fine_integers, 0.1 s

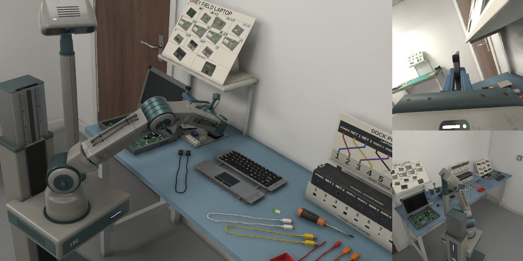R 105 623 214, -94 28 18, 22 93 -30, 12. Base. Camera 1125 -801 1013, -49 73 -48, 80 59 8
10501,62331,21414,-4075,-13319,201,1151,0,0,0

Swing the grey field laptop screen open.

10297,62258,21480,-4050,-13323,251,3,1,0,-3
